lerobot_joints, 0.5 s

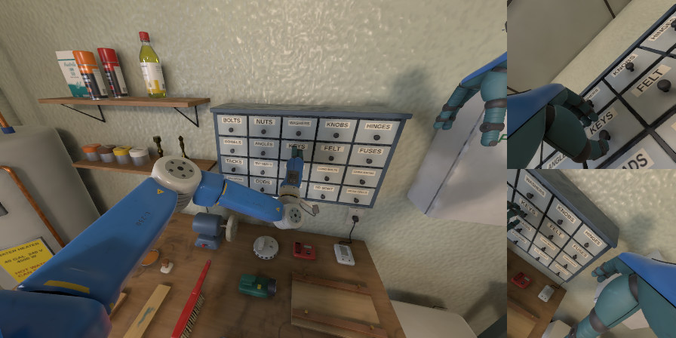R joints 106 76 -57 90 -89 97 -140, 562 -253 190, 0 0 -100, 100 0 0, 96, tips 15 -12 123, 21 106 124, 4 106 125. L joints 91 35 -104 87 -32 -94 125, 745 44 21, 100 8 0, 0 0 -100, 33, tips 15 -23 124, 21 -70 125, 4 -73 125. Torso joints 870. Camera 143 25 272, 86 26 -45, 29 -96 0
{"right_j1.pos": 106.0, "right_j2.pos": 76.0, "right_j3.pos": -57.1, "right_j4.pos": 90.3, "right_j5.pos": -89.4, "right_j6.pos": 96.9, "right_j7.pos": -140.3, "right_grip.pos": 100, "right_thumb_x.pos": 15.0, "right_thumb_y.pos": -12.0, "right_thumb_z.pos": 123.1, "right_index_x.pos": 21.2, "right_index_y.pos": 105.6, "right_index_z.pos": 124.3, "right_middle_x.pos": 4.0, "right_middle_y.pos": 106.3, "right_middle_z.pos": 125.3, "left_j1.pos": 91.1, "left_j2.pos": 35.5, "left_j3.pos": -104.0, "left_j4.pos": 87.1, "left_j5.pos": -32.3, "left_j6.pos": -93.9, "left_j7.pos": 124.9, "left_grip.pos": 35, "left_thumb_x.pos": 15.4, "left_thumb_y.pos": -23.3, "left_thumb_z.pos": 123.8, "left_index_x.pos": 21.0, "left_index_y.pos": -70.3, "left_index_z.pos": 125.3, "left_middle_x.pos": 4.3, "left_middle_y.pos": -73.2, "left_middle_z.pos": 125.0, "t1.pos": 869.8}

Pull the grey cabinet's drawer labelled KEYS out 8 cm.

{"right_j1.pos": 106.0, "right_j2.pos": 76.0, "right_j3.pos": -57.1, "right_j4.pos": 90.3, "right_j5.pos": -89.3, "right_j6.pos": 97.0, "right_j7.pos": -140.4, "right_grip.pos": 100, "right_thumb_x.pos": 15.0, "right_thumb_y.pos": -12.0, "right_thumb_z.pos": 123.1, "right_index_x.pos": 21.2, "right_index_y.pos": 105.6, "right_index_z.pos": 124.3, "right_middle_x.pos": 4.0, "right_middle_y.pos": 106.3, "right_middle_z.pos": 125.3, "left_j1.pos": 90.4, "left_j2.pos": 33.9, "left_j3.pos": -103.2, "left_j4.pos": 81.2, "left_j5.pos": -32.6, "left_j6.pos": -89.9, "left_j7.pos": 126.7, "left_grip.pos": 19, "left_thumb_x.pos": 15.5, "left_thumb_y.pos": -29.4, "left_thumb_z.pos": 124.5, "left_index_x.pos": 21.0, "left_index_y.pos": -61.4, "left_index_z.pos": 125.4, "left_middle_x.pos": 4.3, "left_middle_y.pos": -62.7, "left_middle_z.pos": 125.1, "t1.pos": 869.6}
